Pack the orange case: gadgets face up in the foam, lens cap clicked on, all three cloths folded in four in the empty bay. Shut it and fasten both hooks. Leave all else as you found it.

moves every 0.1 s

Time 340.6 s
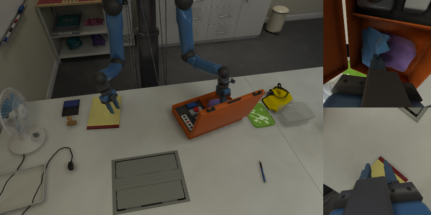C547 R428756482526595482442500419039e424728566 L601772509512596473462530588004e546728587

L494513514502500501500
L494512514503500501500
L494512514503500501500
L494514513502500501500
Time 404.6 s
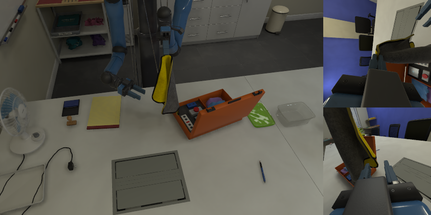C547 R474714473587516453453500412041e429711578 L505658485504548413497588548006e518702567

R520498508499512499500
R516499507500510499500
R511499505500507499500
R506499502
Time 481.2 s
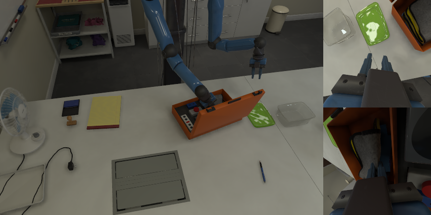C547 R588778509550584522423555467010e512697553 L656740540511595471411522539031e593713605

hold
hold
R500500500500500500510
hold
R500499501500500500512
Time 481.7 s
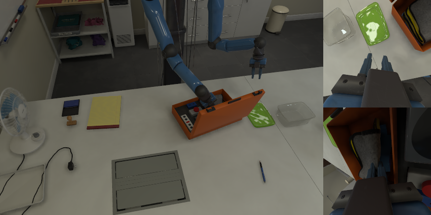C547 R588778509550584522423554467010e512698553 L656740540511595471411522539031e593713605

hold
hold
R500500500
hold
hold
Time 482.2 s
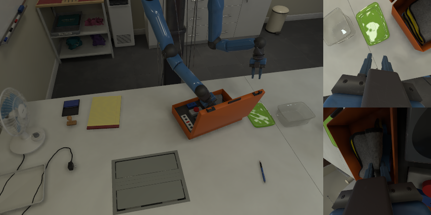C547 R588778509550584522423554467022e512698554 L656740540511595471411522539031e593713605

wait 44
R500500500500500500510
hold
hold
hold
hold
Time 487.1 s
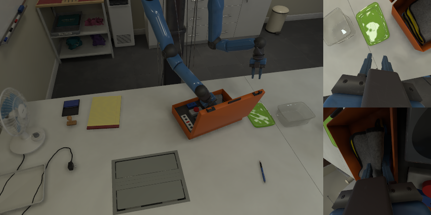C547 R588778509550584522423554467032e512698553 L656740540511595471411522539031e593713605

hold
R498497499
R493489497
R489483496
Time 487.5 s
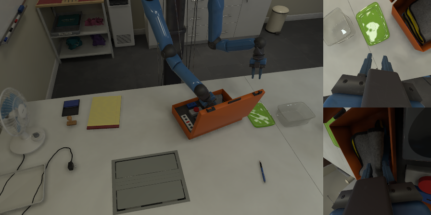C547 R586776509550584522423554467032e510699554 L657740540511595471411522539031e593713605

R488480496499500502500
R490479496498500504500
R495478497497500507500
R499478499496500511500
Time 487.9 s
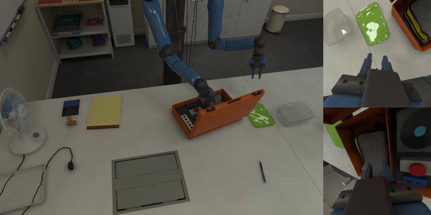C547 R582766507543589518419546465032e507701558 L656740540511595471411523539031e593713605

R500477500495500512500
R500479500496500510500
R500489501498500506500
R499497500
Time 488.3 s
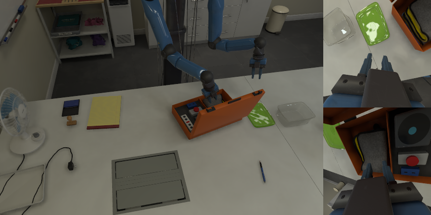C547 R582759507531594514414534463032e510701559 L657740540511595471411522539031e593713605

hold
hold
hold
hold
R501498500 L500498500
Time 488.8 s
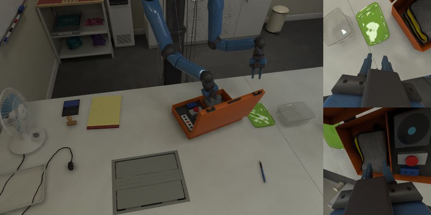C547 R582759507531594514414534463032e510701558 L656740540511595471411522539031e593713605

R500492500e500492500 L500492500e500492500
R500483500e500483500 L500483500e500483500
R500477500e500479500 L500477500e500479500
R500475501e500480500 L499475501e501479499
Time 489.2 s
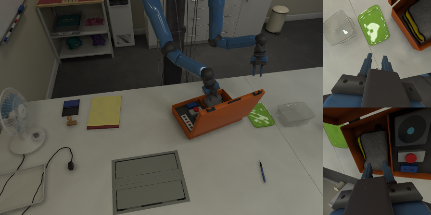C547 R582752507532594514414534463032e510695558 L656734540511595471411522539031e593707605

R500476501e500480500 L500476501e501480499
R500480501e500480500 L500480500e500480500
R500485500e500480500 L500485500e499480501
R499493500e500486500 L500492500e498486502
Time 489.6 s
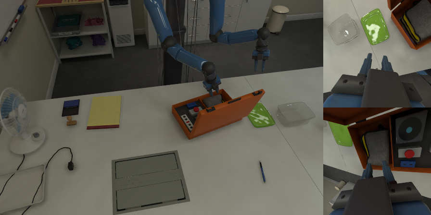C547 R582744507532594514414534463032e510686558 L656725540511595471411522539031e593698605

hold
R500500500
hold
hold
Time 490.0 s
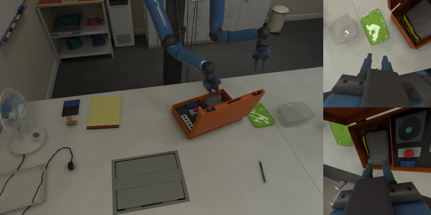C547 R582743507531594514414534463032e510684558 L656724540511595471411522539031e593697605

R494499502498500500497 L496496494500502499500
R488499504496500501493 L491491487500504498500
R480500507495500502500 L485486480499506498500
R475499509494500502490 L481482475499508497500
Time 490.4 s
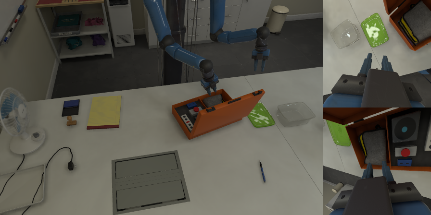C547 R577743508530595509413531461024e506688563 L653721535512595470414525544031e594697604

R473500509493500502500 L480481472499509496500
R474500509493500502496 L480482472499509497503
R474500509493501502500 L480482472499509497500
R474500509493501502497 L481482472499510497500
